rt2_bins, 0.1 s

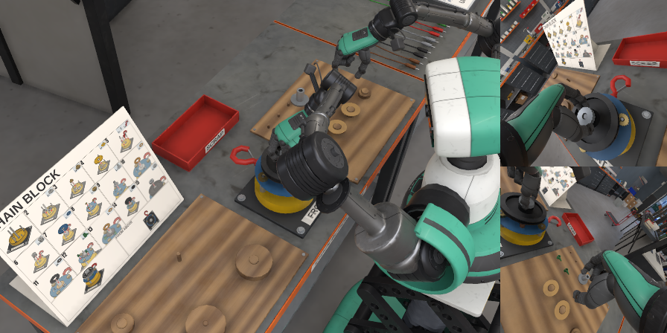R 424 -224 1089, 1 0 -100, 86 50 1, 23, tips 15 20 124, 16 73 126, 6 43 75, -10 40 66, -21 39 60. L 433 64 1041, 1 0 -100, -57 -82 0, 32, tips 14 -21 124, 24 -67 126, 6 -70 125, -10 -43 56, -22 -42 51. Base. Camera 23 837 2048, 35 -53 -77, -83 -56 0

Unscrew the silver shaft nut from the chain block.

0 128 128 128 128 128 128 194 128 128 128 128 128 128 128 128 128 128 128 128 128 128 128 128 128 128 127 128 129 210 128 128 128 128 128 128 128 128 128 128 128 128 128 128 128 128 128 128
